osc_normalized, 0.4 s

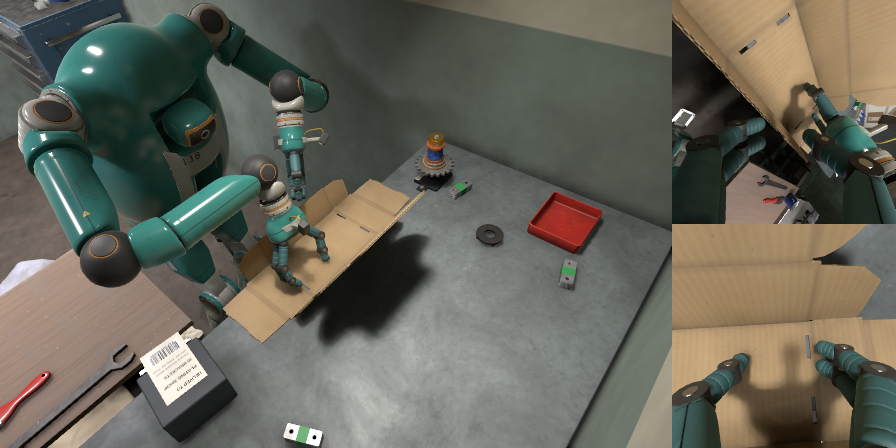R 510 -144 873, 41 -16 -90, -26 -96 5, 74, tips 0 -48 147, 12 42 147, -12 43 147. L 422 -15 951, 31 -54 -78, 50 -61 62, 40, tips 0 29 146, 12 -28 147, -12 -28 147. Base. Camera 896 -593 1614, -38 57 -72, 88 46 -10

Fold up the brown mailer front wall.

[-0.022, 0.005, -0.010, -0.039, -0.087, 0.010, -0.17, 0.000, 0.012, -0.010, 0.000, 0.000, 0.000, 0.000, 0.000, 0.000, 0.365, 0.398, 0.004, 0.015, 0.616, 0.367, 0.36, 0.000, 0.000, 0.000, 0.000, 0.000, 0.000, 0.000, 0.000, 0.000, 0.000, 0.000, 0.000]
